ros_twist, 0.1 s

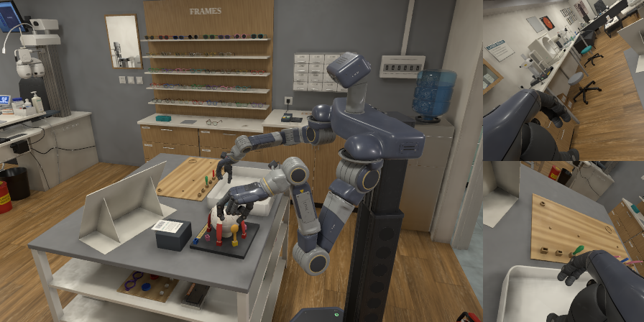R 508 -384 989, 4 4 -100, 67 -74 0, 48, tips 15 15 125, 24 78 126, 6 79 126, -10 40 66, -21 39 59. L 476 268 1171, 39 1 -92, -92 -10 -39, 39, tips 15 -20 124, 24 -74 125, 6 -73 125, -10 -40 66, -22 -39 59. Base. Camera 470 1097 1688, -3 -93 -38, -100 4 -2

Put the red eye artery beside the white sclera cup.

right_twist: {linear: {x: 0.000, y: 0.000, z: 0.000}, angular: {x: 0.00, y: 0.00, z: 0.00}}
right_gripper: {position: 0.048}
right_thumb: {thumb_x: 0.000, thumb_y: 0.000, thumb_z: 0.000}
right_index: {index_x: 0.000, index_y: 0.000, index_z: 0.000}
right_middle: {middle_x: 0.000, middle_y: 0.000, middle_z: 0.000}
right_ring: {ring_x: 0.000, ring_y: 0.000, ring_z: 0.000}
right_little: {little_x: 0.000, little_y: 0.000, little_z: 0.000}
left_twist: {linear: {x: 0.000, y: -0.003, z: 0.001}, angular: {x: 0.00, y: 0.00, z: 0.00}}
left_gripper: {position: 0.039}
left_thumb: {thumb_x: 0.000, thumb_y: 0.000, thumb_z: 0.000}
left_index: {index_x: 0.000, index_y: 0.000, index_z: 0.000}
left_middle: {middle_x: 0.000, middle_y: 0.000, middle_z: 0.000}
left_ring: {ring_x: 0.000, ring_y: 0.000, ring_z: 0.000}
left_little: {little_x: 0.000, little_y: 0.000, little_z: 0.000}
cmd_vel: {linear: {x: -0.128, y: -0.282}, angular: {z: 0.47}}
